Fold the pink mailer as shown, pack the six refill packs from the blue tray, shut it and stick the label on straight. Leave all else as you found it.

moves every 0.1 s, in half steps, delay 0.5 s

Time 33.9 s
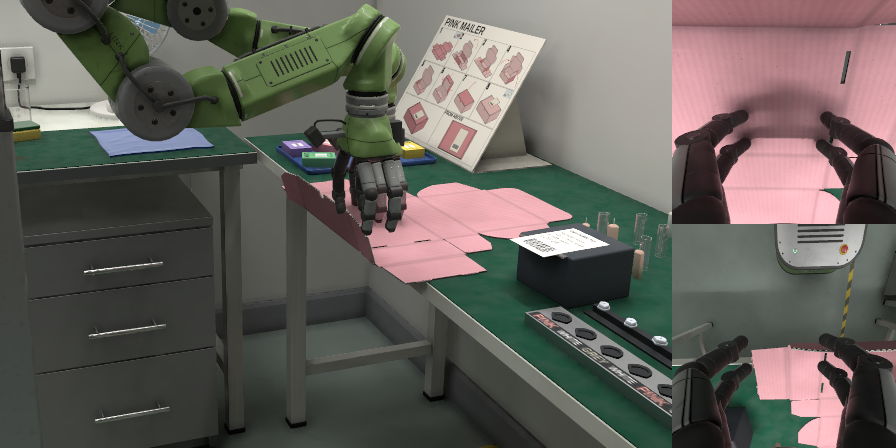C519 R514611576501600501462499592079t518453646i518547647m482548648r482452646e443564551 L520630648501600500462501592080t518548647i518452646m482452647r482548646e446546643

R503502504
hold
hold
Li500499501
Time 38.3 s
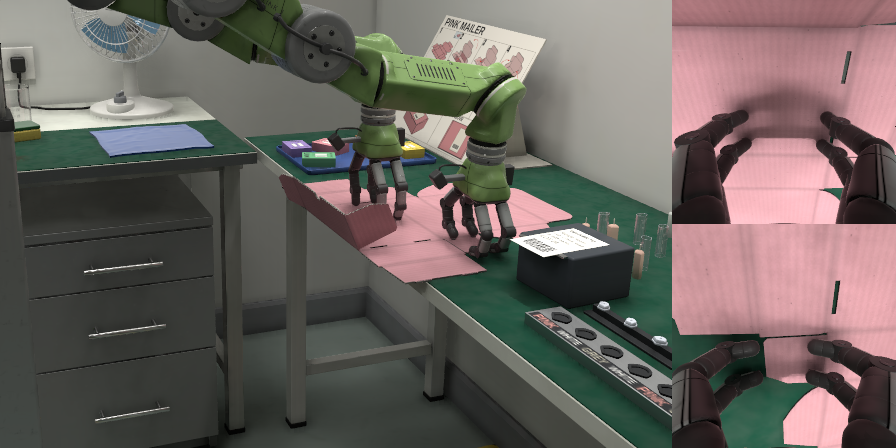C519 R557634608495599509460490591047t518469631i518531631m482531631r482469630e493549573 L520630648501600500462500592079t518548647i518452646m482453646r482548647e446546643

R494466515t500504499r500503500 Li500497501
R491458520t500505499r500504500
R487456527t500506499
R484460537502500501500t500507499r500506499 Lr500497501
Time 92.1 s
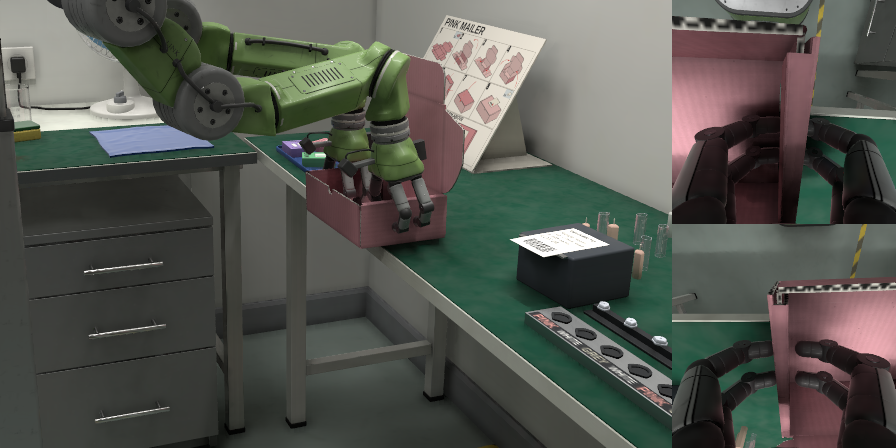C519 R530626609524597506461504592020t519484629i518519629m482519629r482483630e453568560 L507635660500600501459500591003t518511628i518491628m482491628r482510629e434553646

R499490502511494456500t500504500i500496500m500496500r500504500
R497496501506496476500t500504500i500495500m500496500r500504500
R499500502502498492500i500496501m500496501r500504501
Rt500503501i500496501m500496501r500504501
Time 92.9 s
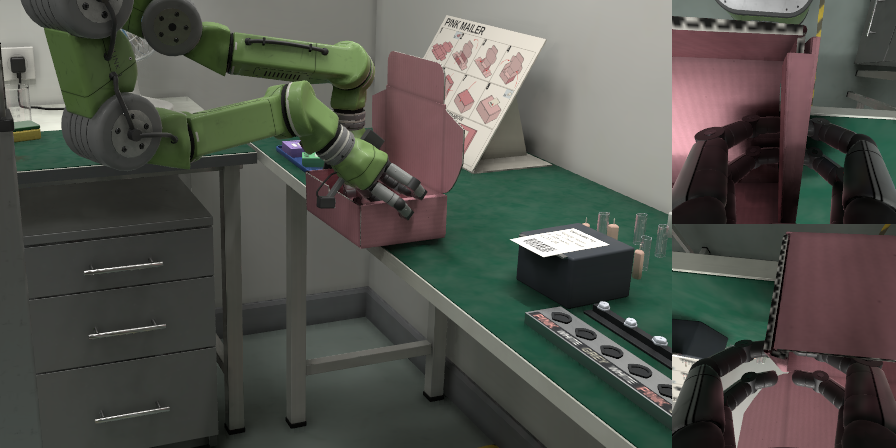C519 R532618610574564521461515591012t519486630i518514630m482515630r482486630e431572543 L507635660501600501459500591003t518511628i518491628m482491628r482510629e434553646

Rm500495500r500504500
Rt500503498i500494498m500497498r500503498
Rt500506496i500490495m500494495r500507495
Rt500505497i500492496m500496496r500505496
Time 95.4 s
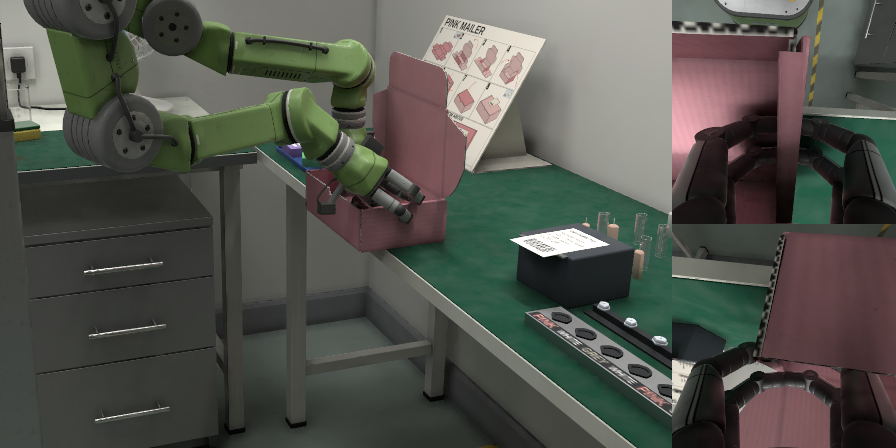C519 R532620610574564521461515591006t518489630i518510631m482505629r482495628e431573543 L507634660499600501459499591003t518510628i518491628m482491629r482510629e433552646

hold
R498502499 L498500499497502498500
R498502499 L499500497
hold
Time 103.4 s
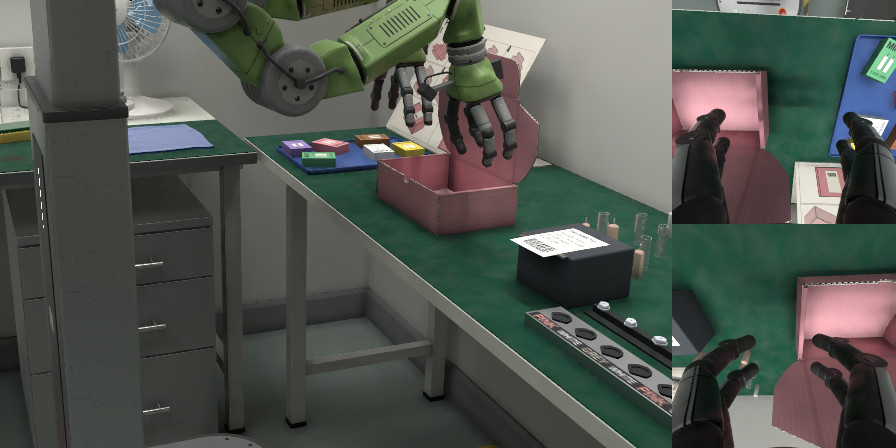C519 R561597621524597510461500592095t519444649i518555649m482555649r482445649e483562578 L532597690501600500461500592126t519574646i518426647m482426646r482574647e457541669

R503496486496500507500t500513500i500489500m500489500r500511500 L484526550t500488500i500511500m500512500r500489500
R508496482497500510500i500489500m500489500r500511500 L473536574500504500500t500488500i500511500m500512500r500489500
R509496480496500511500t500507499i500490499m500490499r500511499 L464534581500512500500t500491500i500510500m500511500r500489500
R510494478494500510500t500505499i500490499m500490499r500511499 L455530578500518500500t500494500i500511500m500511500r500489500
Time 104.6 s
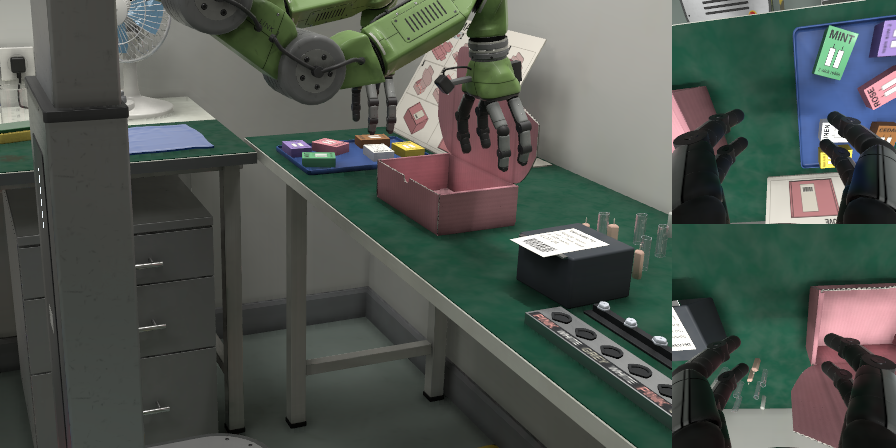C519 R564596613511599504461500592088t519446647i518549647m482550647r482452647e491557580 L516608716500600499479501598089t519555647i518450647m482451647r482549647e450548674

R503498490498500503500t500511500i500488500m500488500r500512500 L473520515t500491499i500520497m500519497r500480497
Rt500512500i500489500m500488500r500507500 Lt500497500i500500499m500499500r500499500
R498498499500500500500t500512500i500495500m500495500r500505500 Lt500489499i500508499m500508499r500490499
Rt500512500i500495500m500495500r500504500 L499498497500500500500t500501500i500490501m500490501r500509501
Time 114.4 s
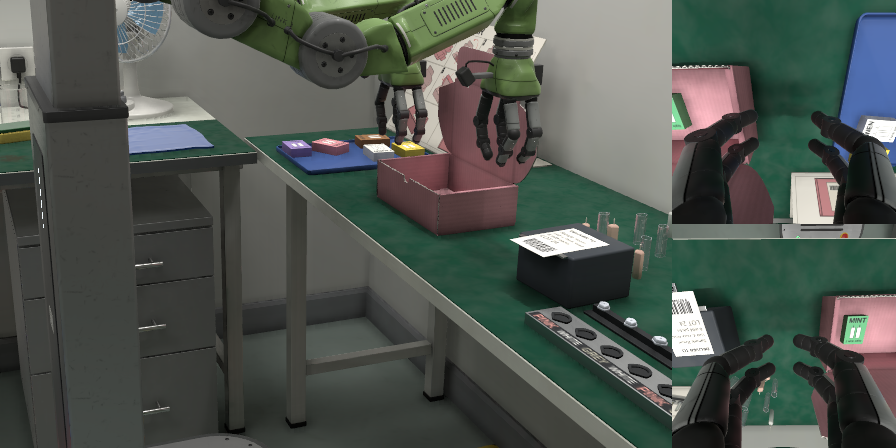C519 R567595607500600500461500592021t519481647i518518646m482518647r482482646e497553581 L529609701500600499472501596057t519536647i518464647m482464647r482537646e457546673

L449504588502554501500
L447504587502554501500
L447508587502550501500
L449526584502538501500
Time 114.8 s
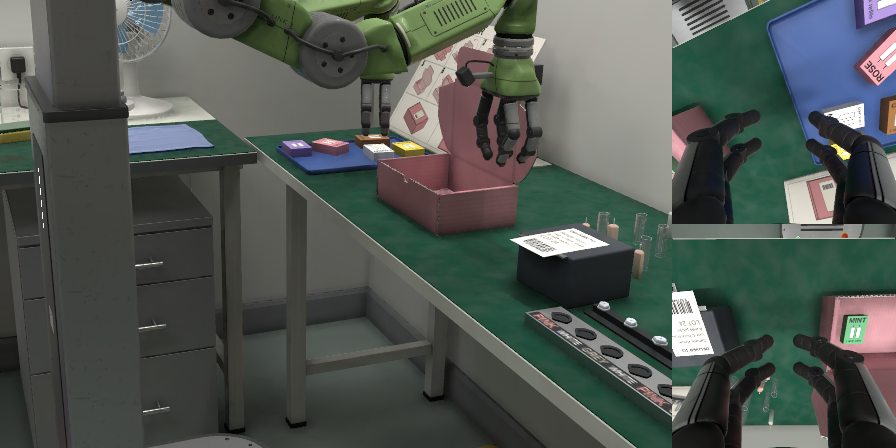C519 R567595607500600500461500592021t519481647i518518646m482518647r482482646e497553581 L518610720500600499510501599054t519535647i518465647m482465647r482535647e454549678

L456540576503524499500
L473530545503512499500
L490510515
hold
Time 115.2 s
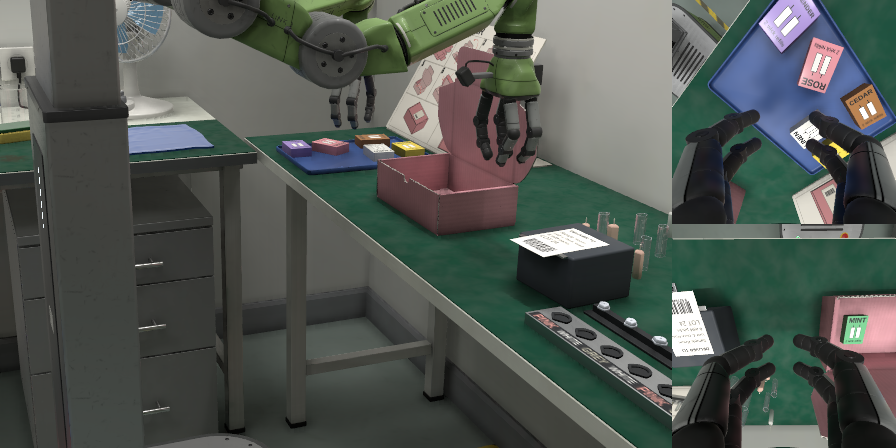C519 R567595607500600500461500592021t519481647i518518646m482518647r482482646e497553581 L508611740500600499548501588054t519535647i518465646m482465646r482535647e454551686

hold
hold
hold
L501500498
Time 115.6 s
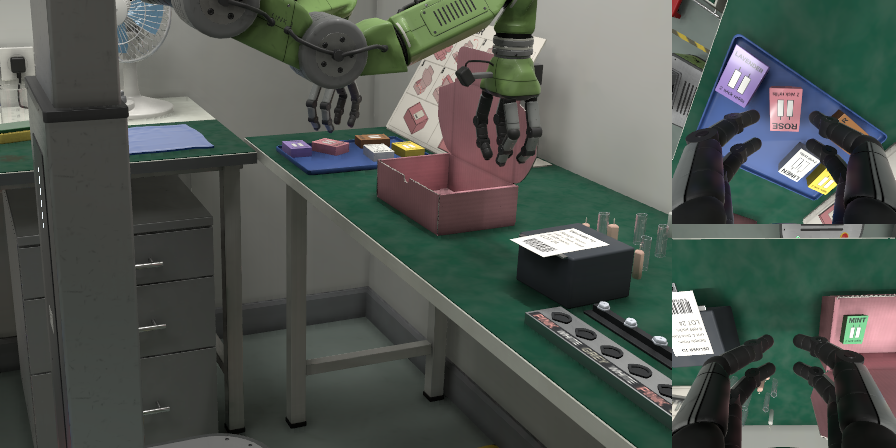C519 R567595607500600500461500592021t519481647i518518646m482518647r482482646e497553581 L500618753500600499561501579054t519535647i518465646m482465646r482535647e454552691

L502500497
hold
hold
hold
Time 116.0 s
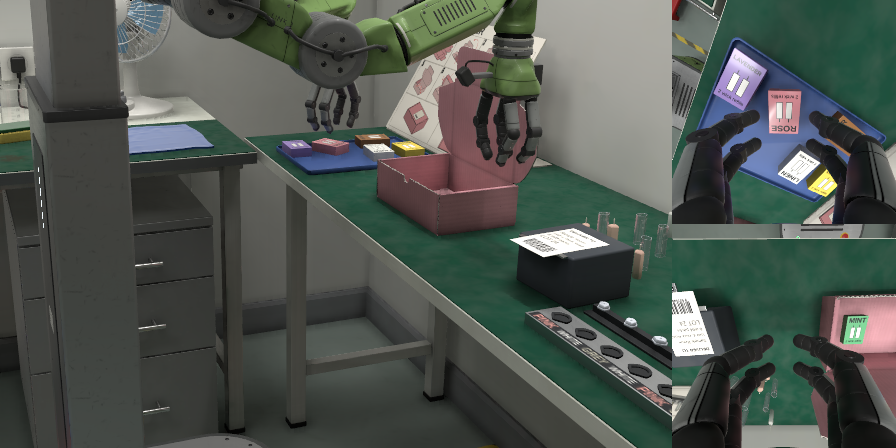C519 R567595607500600500461500592021t519481647i518518646m482518647r482482646e497553581 L500617753500600500561500579054t519535647i518465646m482465646r482535647e454553691

L499520497
L499542497
L499554497
L501548498
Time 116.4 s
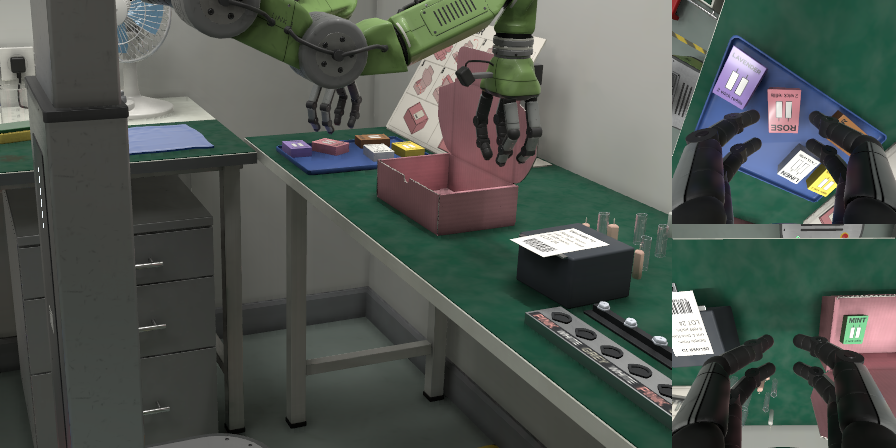C519 R567595607500600500461500592021t519481647i518518646m482518647r482482646e497553581 L501618752500600500561500579054t519535647i518465646m482465646r482535647e454553691

L499530497
hold
hold
Lt500497500i500503500m500503500r500497500
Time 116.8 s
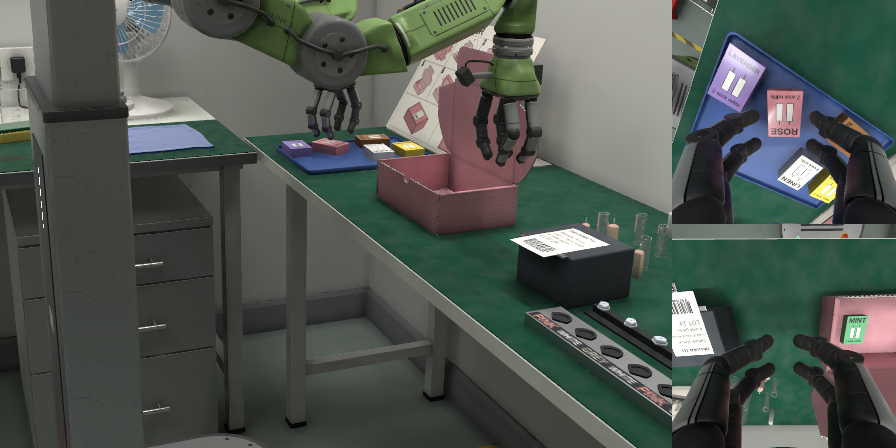C519 R567595607500600500461500592021t519481647i518518646m482518647r482482646e497553581 L501624752500600500561500579054t519535647i518465646m482465646r482535647e454555691

Lt500491500i500508500m500508500r500492500
Lt500498500i500502500m500502500r500498500
Lt500493498i500511498m500510498r500489498
Lt500487496i500519495m500518495r500481495
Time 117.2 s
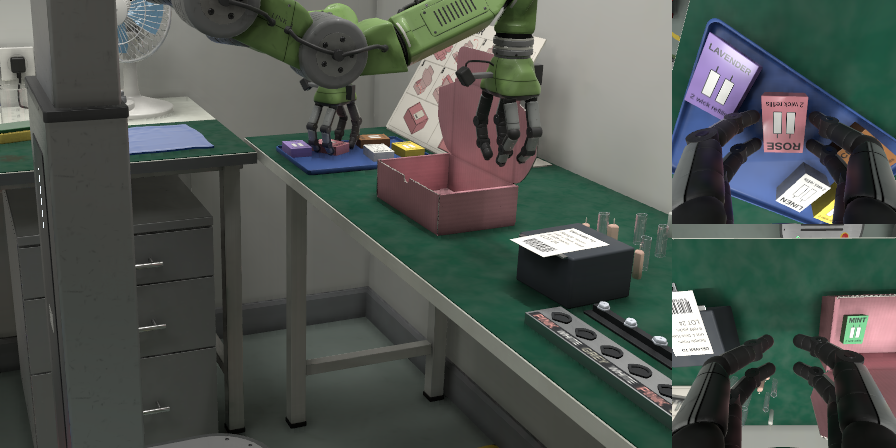C519 R567595607500600500461500592021t519481647i518518646m482518647r482482646e497553581 L501629752500600500561500579054t519535647i518465646m482465646r482535647e454556691

Lt500482495i500524493m500524493r500475493
L499490497r500477493
L499454497
L498422499t500485495
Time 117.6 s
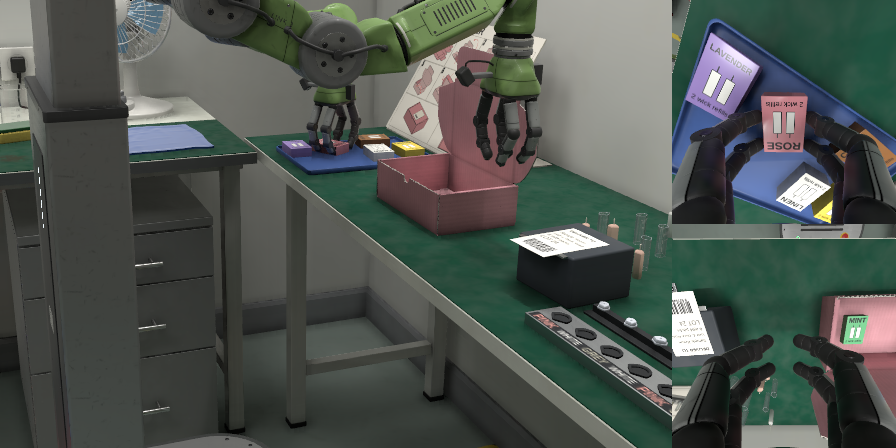C519 R567595607500600500461500592021t519481647i518518646m482518647r482482646e497553581 L501629752500600500561500579045t519530647i518469647m482469646r482531647e454556691

L498440499
L498476499
hold
L498498499
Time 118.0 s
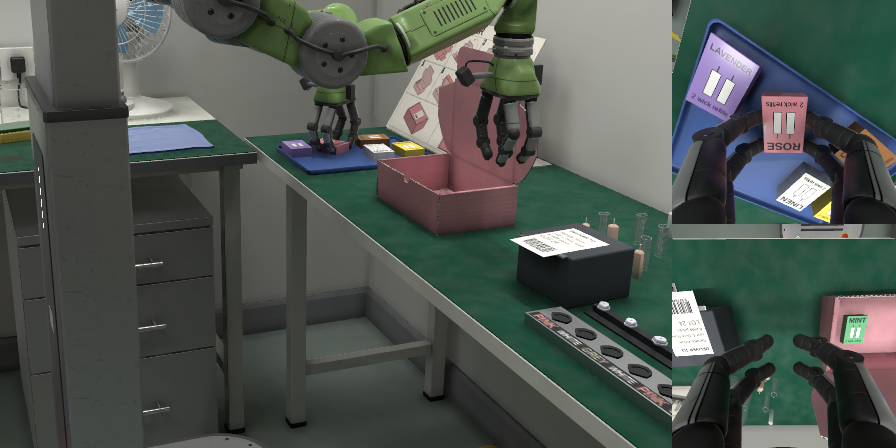C519 R567595607500600500461500592021t519481647i518518646m482518647r482482646e497553581 L501628752500600500561500579040t519527646i518472646m482472646r482528646e454555691

L501494494499498502500
L515470469500490500500
L530448441500478500500e500492470
L543458419500464500500
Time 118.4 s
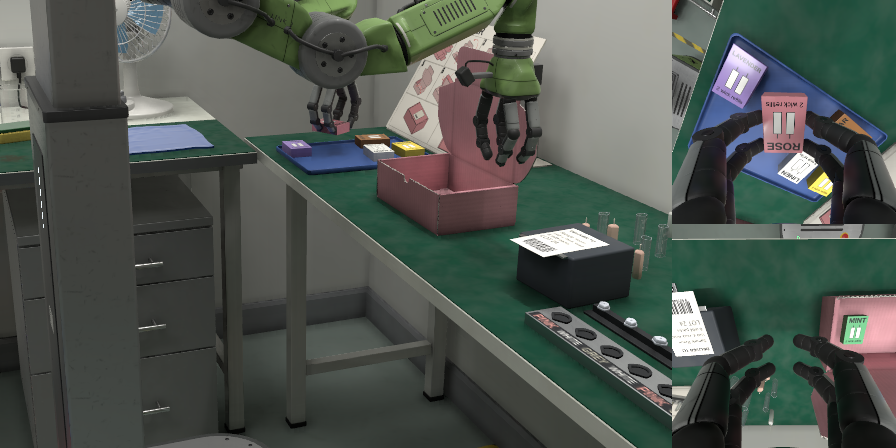C519 R567595607500600500461500592021t519481647i518518646m482518647r482482646e497553581 L501618752500600500561499579040t519527646i518472646m482472646r482528646e454553691

L551480407498452499500
L553492404498446499500
L555494405497446501500
L555494405497446501500
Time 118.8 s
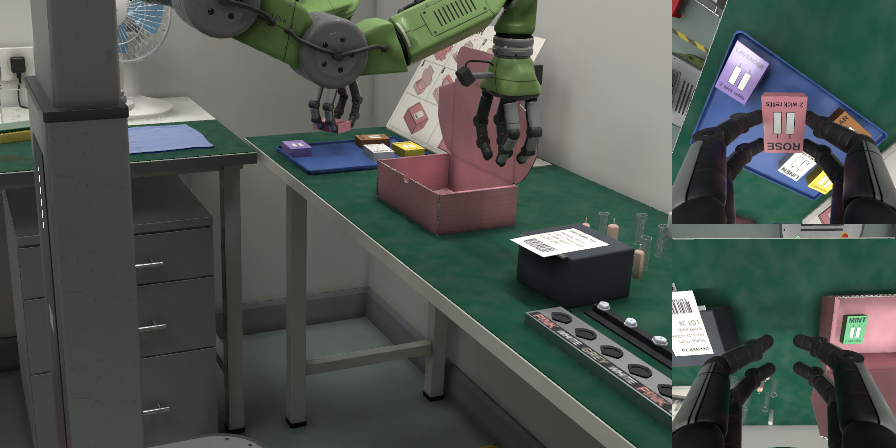C519 R567595607500600500461500592021t519481647i518518646m482518647r482482646e497553581 L503614748500600500557500582040t519527646i518472646m482472646r482528646e454552687

L556494403498446499500
L556496403498444499500
L556494403498446499500
L554494402498452499500
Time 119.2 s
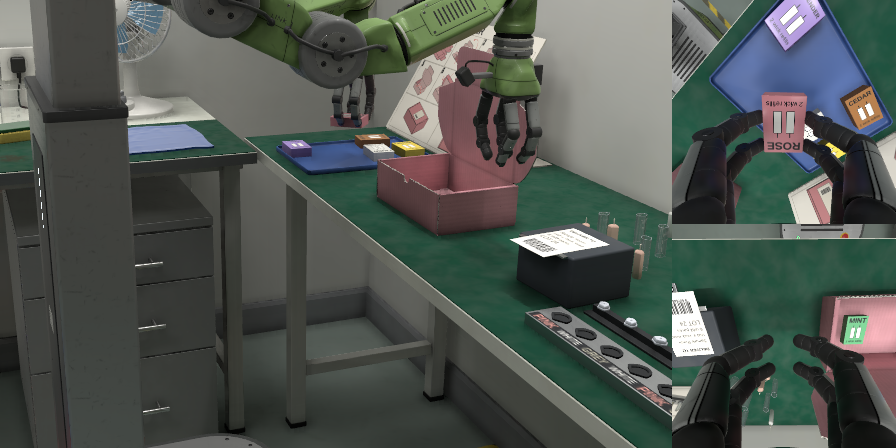C519 R567595607500600500461500592021t519481647i518518646m482518647r482482646e497553581 L514610729500600501525499597039t519527646i518472646m482472646r482528646e454550679

L554496402498458499500
L553496401498472499500
L549496399498488499500
L549498399
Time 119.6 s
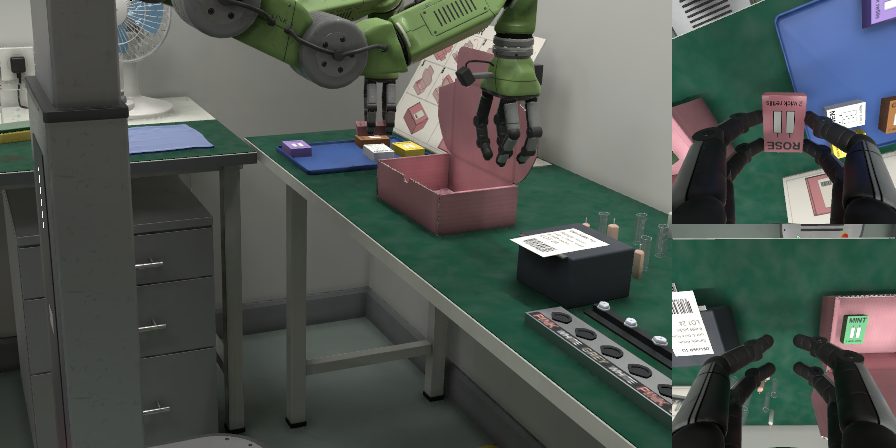C519 R567595607500600500461500592021t519481647i518518646m482518647r482482646e497553581 L526609709500600500485500599039t519527646i518472646m482472646r482528646e457547673

L546504400
L541526413
L532552431
L517580461
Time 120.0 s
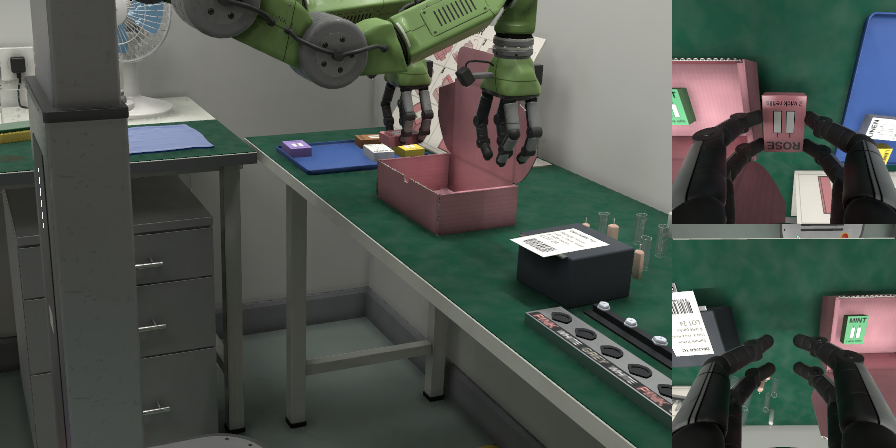C519 R567595607500600500461500592021t519481647i518518646m482518647r482482646e497553581 L537608688500600501460499592039t519527646i518472646m482472646r482528646e463544668

L505594487
L497574501
L496538503t500489497i500517495m500517495r500483495
L496514503t500496499i500506499m500506499r500494499
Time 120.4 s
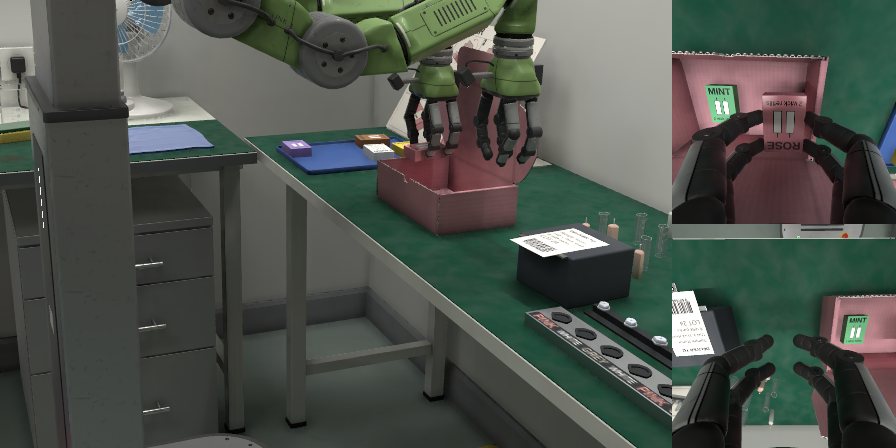C519 R567595607500600500461500592021t519481647i518518646m482518647r482482646e497553581 L547612668499600500460499592039t519527646i518472646m482472646r482528646e471544663

L496504503501500498500t500501500i500499500m500499500r500501500
Lt500501500i500499500m500499500r500501500
Lt500502500i500499500m500499500r500502500
Lt500502500i500498500m500499500r500502500
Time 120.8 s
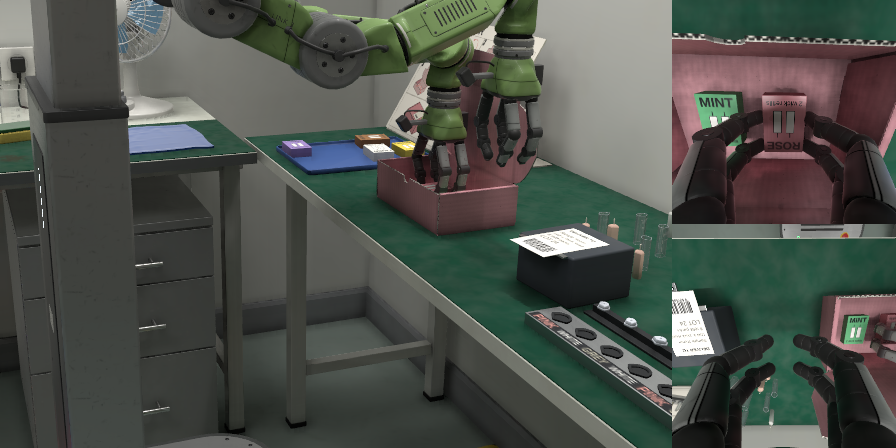C519 R567595607500600500461500592021t519481647i518518646m482518647r482482646e497553581 L548628665499600500460500592039t519527646i518472646m482472646r482528646e473549663

Lt500505500i500496500m500496500r500505500
Li500496500m500495500r500504500
Lm500497500
Lm500498500
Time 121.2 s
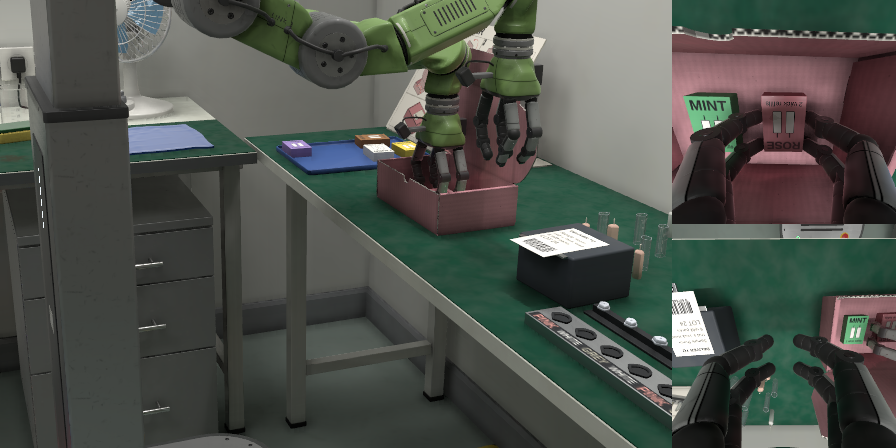C519 R567595607500600500461500592021t519481647i518518646m482518647r482482646e497553581 L548629665500600500460500592044t519529646i518469646m482470646r482530646e473549663

hold
hold
hold
hold
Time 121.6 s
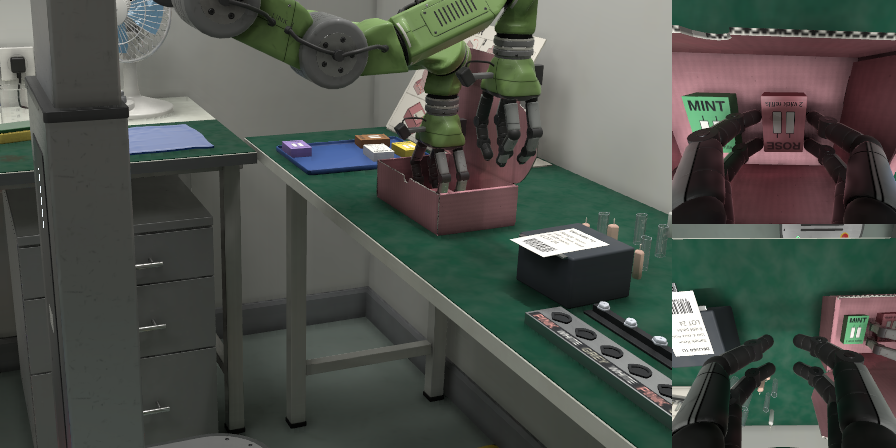C519 R567595607500600500461500592021t519481647i518518646m482518647r482482646e497553581 L548629665500600500460500592052t519534646i518466646m482466646r482534646e473549663

L497498501
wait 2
L497452501
L495408504t500504500i500497500m500497500r500504500
L486400524i500496500m500496500r500505500
L472422551r500504500
L461452579
L451482596
Re502498501 L449496604499498502500e470514529
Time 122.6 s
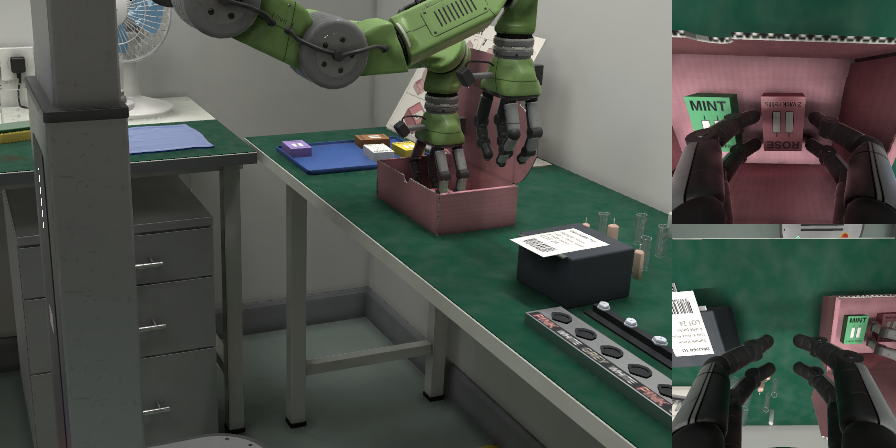C519 R567595607500600500461500592021t519481647i518518646m482518647r482482646e497553581 L548623665501600500460500592053t519534646i518465646m482465646r482534646e471546663

L451498605499494502500
L461498599502480501500
L468500594502462501500
L463502583502450501500
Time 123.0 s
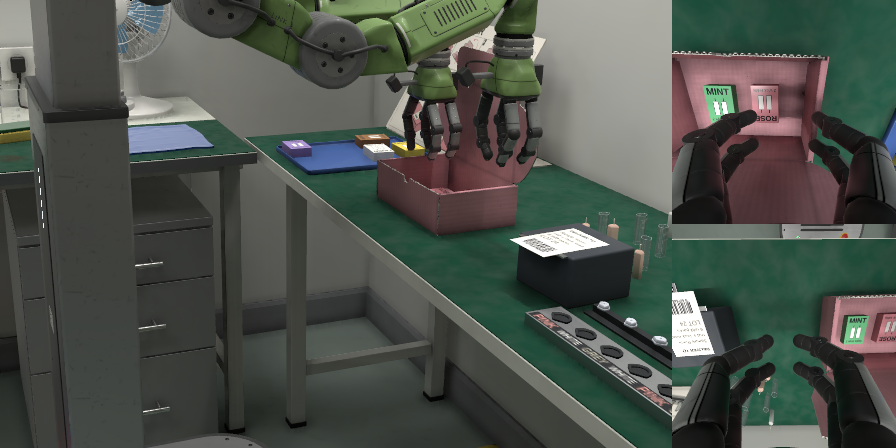C519 R567595607500600500461500592021t519481647i518518646m482518647r482482646e497553581 L542609677501600500460500592060t519538646i518462646m482462646r482539646e464544667

L450502570502446501500
L437502561502446501500
L430502557502446501500
L426502555502444501500
